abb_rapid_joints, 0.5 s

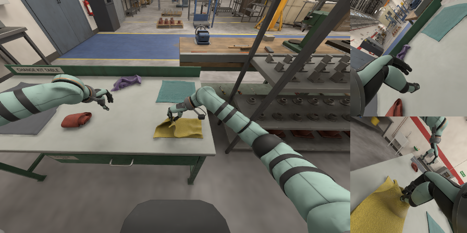R joints 58 26 -39 78 111 -77 -28, 520 18 290, 0 27 -96, 0 96 27, 0, tips 13 27 104, 18 40 105, 3 39 106. L joints 64 83 -58 111 75 -65 73, 550 318 366, 9 0 -100, -100 0 -9, 36, tips 13 -15 105, 17 -64 106, 3 -63 105. Torso joints 245. Base. Head 0 42. Camera 141 1 752, 65 0 -76, 0 -100 0
T_ROB_R: MoveAbsJ [57.8,26.5,-38.9,78.3,111.3,-76.5,-28.4], vmax, fine, tool0;
T_ROB_R: g_MoveTo 0.0;
T_ROB_R: Set_thumb [13.0,27.1,104.0];
T_ROB_R: Set_index [17.9,40.1,104.8];
T_ROB_R: Set_middle [3.2,39.3,105.7];
T_ROB_L: MoveAbsJ [63.9,82.6,-58.2,110.9,74.8,-65.4,73.1], vmax, fine, tool0;
T_ROB_L: g_MoveTo 35.7;
T_ROB_L: Set_thumb [12.8,-15.2,104.6];
T_ROB_L: Set_index [17.4,-63.7,105.7];
T_ROB_L: Set_middle [3.3,-63.3,105.3];
Set_torso [245.1];
Set_base [0.0,0.0,0.0];
Set_head [0.1,41.9];

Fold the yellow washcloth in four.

T_ROB_R: MoveAbsJ [61.2,22.9,-43.0,74.8,106.8,-76.4,-24.8], vmax, fine, tool0;
T_ROB_R: Set_thumb [18.1,65.4,82.8];
T_ROB_R: Set_index [13.5,14.6,88.6];
T_ROB_R: Set_middle [5.0,25.5,97.0];
T_ROB_L: Set_thumb [13.1,-15.3,104.6];
T_ROB_L: Set_index [17.3,-63.8,105.7];
T_ROB_L: Set_middle [3.4,-64.0,105.3];
Set_head [-0.1,41.9];
